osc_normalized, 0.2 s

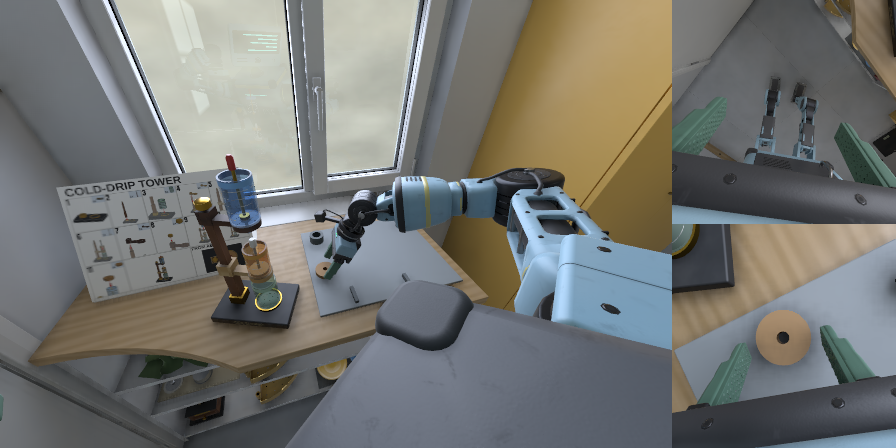R 482 -388 43, 30 30 -91, 70 -72 0, 71. L 350 105 351, 0 0 -100, 0 -100 0, 110. Base. Head -48 36. Camera 165 -65 516, 54 -60 -59, -74 -67 0

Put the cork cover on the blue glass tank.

[0.021, 0.020, -0.067, -0.005, -0.001, -0.004, -0.24, 0.000, 0.000, 0.000, 0.000, 0.000, 0.000, -1.00, 0.000, 0.000, 0.000, 0.000, 0.000]
